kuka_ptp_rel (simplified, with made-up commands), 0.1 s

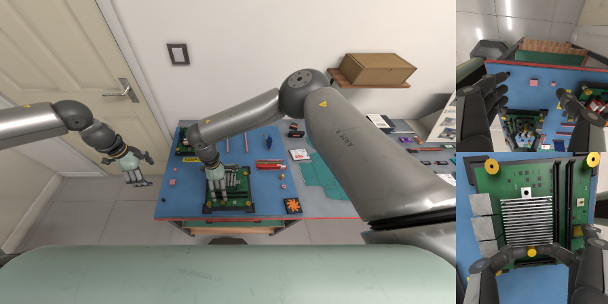R joints 94 -8 -121 89 -68 9 5, 423 36 54, -5 -17 -98, -100 -1 5, 8, tips 0 -15 128, 23 85 142, 0 11 130, -23 86 141. L joints 111 70 -125 118 -65 6 -43, 426 335 134, 0 -18 -98, 100 2 0, 82, tips 0 51 145, 23 -49 146, 0 -49 146, -23 -49 146. Torso joints 778. Base. Head 0 54. Camera 128 3 695, 58 0 -81, 0 -100 0

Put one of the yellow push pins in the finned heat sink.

R: PTP_REL {A1 -0.17, A2 -0.11, A3 -0.16, A4 -0.39, A5 0.10, A6 0.01, A7 -0.23}
R: GRIP(0.0)
L: GRIP(82.5)
